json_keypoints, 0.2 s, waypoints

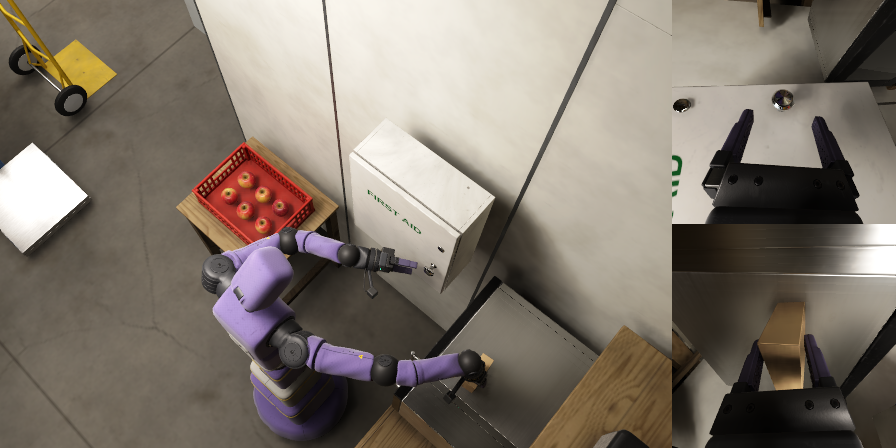R 315 -565 58, 9 -19 -98, -10 97 -20, 45. L 408 -240 201, 53 -84 -16, -1 18 -98, 68. Camera -114 -571 1934, 26 31 -92, 68 -74 -6
{"right": {"points": [304.6, -541.7, 174.8, 318.1, -596.3, 64.0, 311.6, -533.1, 51.0]}, "left": {"points": [344.7, -139.4, 219.7, 407.8, -231.7, 157.7, 408.3, -247.5, 244.3]}}

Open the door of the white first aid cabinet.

{"right": {"points": [304.8, -542.1, 175.7, 317.8, -595.1, 64.4, 311.6, -534.8, 52.1]}, "left": {"points": [344.9, -139.3, 219.6, 407.9, -231.6, 157.7, 408.5, -247.4, 244.3]}}
